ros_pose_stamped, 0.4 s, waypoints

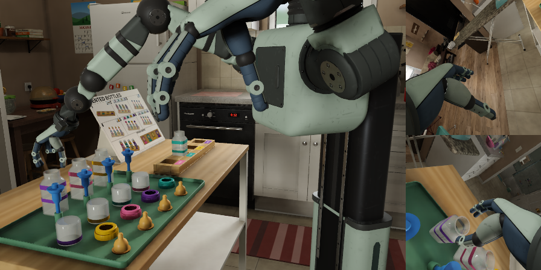R 639 -288 151, -1 -1 -100, 88 -48 0, 58, tips 12 4 105, 20 74 105, 6 74 106, -9 34 55. L 386 409 395, 0 0 -100, -100 0 0, 81, tips 13 10 103, 18 -89 104, 3 -90 105, -11 -90 102. Base. Camera 483 730 442, -26 -94 -23, -96 27 -1
right_pose: {position: {x: 0.6391, y: -0.2877, z: 0.1508}, orientation: {x: 0.859, y: 0.512, z: -0.005, w: 0.000}}
right_gripper: {position: 0.0576}
right_thumb: {thumb_x: 0.0125, thumb_y: 0.0041, thumb_z: 0.1046}
right_index: {index_x: 0.0205, index_y: 0.0740, index_z: 0.1053}
right_middle: {middle_x: 0.0057, middle_y: 0.0744, middle_z: 0.1056}
right_ring: {ring_x: -0.0085, ring_y: 0.0340, ring_z: 0.0553}
left_pose: {position: {x: 0.3861, y: 0.4088, z: 0.3947}, orientation: {x: 0.707, y: -0.707, z: 0.000, w: 0.001}}
left_gripper: {position: 0.0806}
left_thumb: {thumb_x: 0.0126, thumb_y: 0.0103, thumb_z: 0.1033}
left_index: {index_x: 0.0177, index_y: -0.0890, index_z: 0.1043}
left_middle: {middle_x: 0.0034, middle_y: -0.0895, middle_z: 0.1053}
left_ring: {ring_x: -0.0105, ring_y: -0.0901, ring_z: 0.1021}
base: {forward: 0.0000, left: 0.0000, turn_left: 0.000}

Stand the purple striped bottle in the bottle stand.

right_pose: {position: {x: 0.6395, y: -0.2896, z: 0.1512}, orientation: {x: 0.859, y: 0.513, z: -0.005, w: 0.001}}
right_thumb: {thumb_x: 0.0124, thumb_y: 0.0044, thumb_z: 0.1046}
right_index: {index_x: 0.0205, index_y: 0.0742, index_z: 0.1053}
right_middle: {middle_x: 0.0057, middle_y: 0.0746, middle_z: 0.1057}
right_ring: {ring_x: -0.0085, ring_y: 0.0340, ring_z: 0.0554}
left_pose: {position: {x: 0.3865, y: 0.4090, z: 0.3945}, orientation: {x: 0.707, y: -0.707, z: 0.000, w: 0.001}}
base: {forward: -0.0001, left: -0.0002, turn_left: 0.000}
